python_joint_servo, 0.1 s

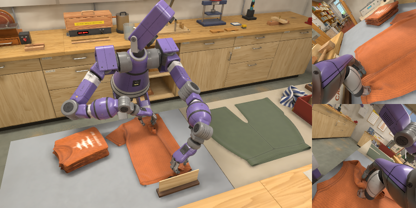R joints 68 48 -59 136 73 -59 -20, 311 -8 830, 0 17 -98, -3 98 17, 35, tips 15 22 125, 21 72 125, 4 72 125, -12 71 121. L joints 105 6 -59 29 87 -75 -68, 661 46 827, -1 8 -100, -14 99 8, 37, tips 15 -20 124, 21 -73 125, 4 -72 125, -13 -73 122. Torso joints 361. Base. Camera 1309 -327 1721, -76 28 -58, 33 94 2
right.servo_j([1.187, 0.846, -1.031, 2.367, 1.267, -1.027, -0.355])
right.gripper.move(0.035)
right.move_thumb(0.015, 0.022, 0.125)
right.move_index(0.021, 0.072, 0.125)
right.move_middle(0.004, 0.072, 0.125)
right.move_ring(-0.012, 0.071, 0.121)
left.servo_j([1.833, 0.113, -1.028, 0.506, 1.514, -1.314, -1.185])
left.gripper.move(0.037)
left.move_thumb(0.015, -0.020, 0.124)
left.move_index(0.021, -0.073, 0.125)
left.move_middle(0.004, -0.072, 0.125)
left.move_ring(-0.013, -0.073, 0.122)
torso.move(0.361)
base.move(0.000, 0.000, 0.000)

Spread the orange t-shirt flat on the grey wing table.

right.servo_j([1.191, 0.878, -1.022, 2.382, 1.268, -1.045, -0.339])
right.gripper.move(0.034)
right.move_middle(0.004, 0.071, 0.126)
right.move_ring(-0.013, 0.071, 0.122)
left.servo_j([1.822, 0.115, -1.025, 0.535, 1.507, -1.291, -1.131])
left.move_thumb(0.015, -0.021, 0.124)
left.move_index(0.021, -0.072, 0.126)
left.move_middle(0.004, -0.073, 0.125)
